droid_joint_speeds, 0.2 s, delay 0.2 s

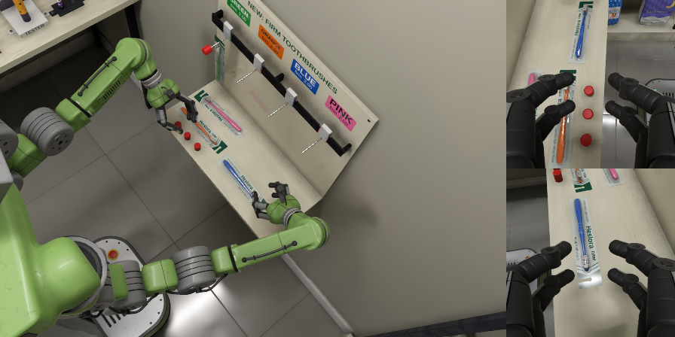R joints 22 18 47 35 99 -135 49, 599 -213 94, 12 73 -67, 99 -16 0, 40, tips 18 -28 147, 18 28 147, -18 28 147, -18 -28 146. L joints 11 -16 97 21 87 -122 40, 540 105 139, 13 -69 -72, -99 -7 -12, 36, tips 18 26 147, 18 -26 147, -18 -26 147, -18 26 147. Torso joints 741. Base. Camera 176 -468 1389, 32 24 -92, 76 -64 10

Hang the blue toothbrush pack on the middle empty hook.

[-0.04, 0.11, -0.16, -0.06, -0.05, 0.03, -0.18, 0.68, 0.000, 0.000, 0.000, 0.000, 0.000, 0.000, 0.000, 0.000, 0.000, 0.000, 0.000, 0.000, 0.00, -0.01, 0.00, 0.00, 0.00, 0.00, 0.00, 0.71, 0.000, 0.000, 0.000, 0.000, 0.000, 0.000, 0.000, 0.000, 0.000, 0.000, 0.000, 0.000, 0.000, 0.000, 0.000, 0.00]
